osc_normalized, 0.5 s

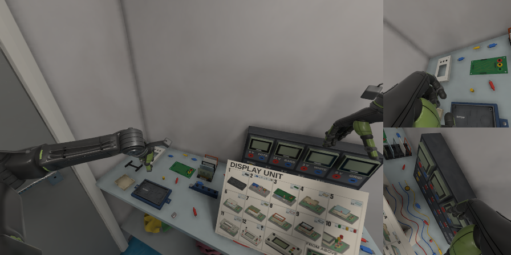R 596 -330 368, -31 -13 -94, 86 39 -34, 96, tips 15 -12 123, 21 106 124, 4 106 125, -13 107 122, -28 104 102. L 453 339 213, 0 -1 -100, -89 -46 1, 16, tips 17 -25 105, 18 -66 106, 6 -44 73, -10 -40 65, -22 -39 59. Base. Head 19 28. Camera 110 31 627, 83 29 -47, 33 -94 0

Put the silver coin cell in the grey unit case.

[0.007, -0.011, 0.000, -0.003, 0.001, 0.012, -1.00, 0.000, 0.000, 0.000, 0.000, 0.000, 0.000, 0.000, 0.000, 0.000, 0.000, 0.000, 0.000, 0.000, 0.000, 0.000, 0.014, 0.202, -0.362, 0.004, 0.001, 0.198, 0.57, 0.000, 0.041, 0.014, -0.007, -0.056, 0.023, 0.000, 0.000, 0.000, 0.000, 0.000, 0.000, 0.000, 0.000, 0.000, 0.000, 0.000, 0.000, 0.000, 0.000]
